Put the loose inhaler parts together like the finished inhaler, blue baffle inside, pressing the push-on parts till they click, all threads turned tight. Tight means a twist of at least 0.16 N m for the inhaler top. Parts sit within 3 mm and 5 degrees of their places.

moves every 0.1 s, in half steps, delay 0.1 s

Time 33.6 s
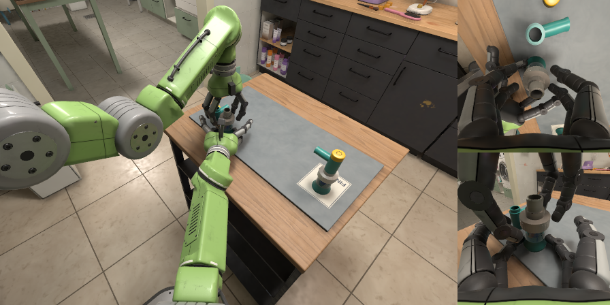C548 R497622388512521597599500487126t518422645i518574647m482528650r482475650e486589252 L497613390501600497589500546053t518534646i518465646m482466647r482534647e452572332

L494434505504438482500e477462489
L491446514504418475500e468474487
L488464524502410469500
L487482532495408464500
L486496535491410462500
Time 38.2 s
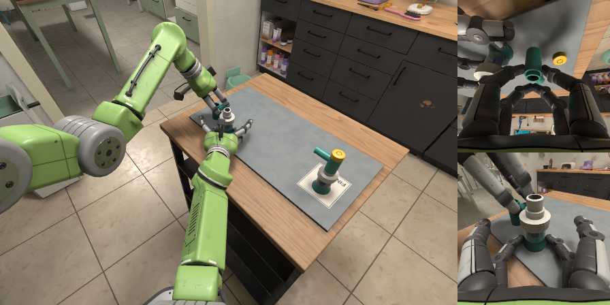C548 R497622388512521597599500487126t518422645i518574647m482528650r482475650e486588252 L492612405545587521457500590020t518517645i518481645m482494646r482503646e435576323

L521388462501444502500
L530404446500442500500
L532438442502454499500
L529476449502470499500
L519506469
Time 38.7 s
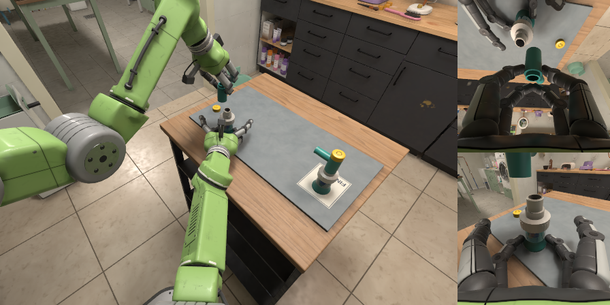C548 R497622388512521597599500487126t518422645i518574647m482528650r482475650e486588252 L498589395532586539423500564020t518517645i518481645m482494646r482503646e439572315

L506520488499496498500
R499498498 L500520497
L500512497
hold
L499500496
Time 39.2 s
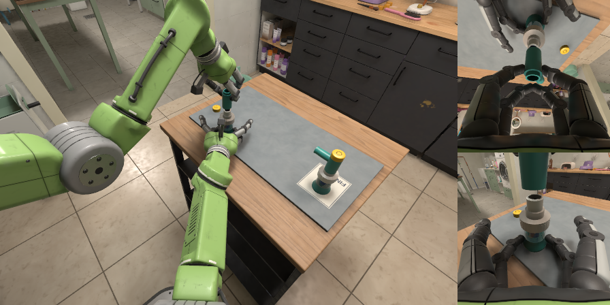C548 R497622388512521597599500487126t518422645i518574647m482528650r482475650e486588252 L500593393531586540420501561020t518517645i518481645m482494646r482503646e438574313

hold
hold
hold
L501502494504500502500
L498506491508500501500
L498506491507500500500
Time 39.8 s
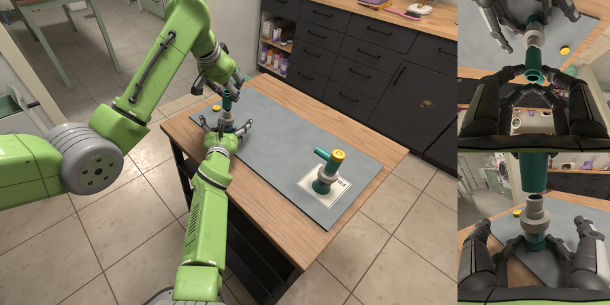C548 R497622388512521597599500487126t518422645i518574647m482528650r482475650e486588252 L500594392530586541421499561020t518517645i518481645m482494646r482503646e437575312

L500504493504500499500
L499504496
L500506497502500499500
L499506498
L499506498
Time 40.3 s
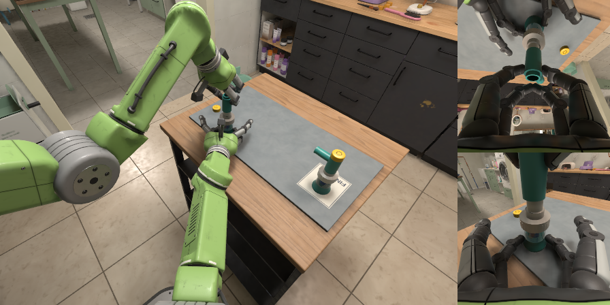C548 R497622388512521597599500487126t518422645i518574647m482528650r482475650e486588252 L500596392531584544421498561020t518517645i518481645m482494646r482503646e436576310

hold
hold
hold
L500506497
L500514497
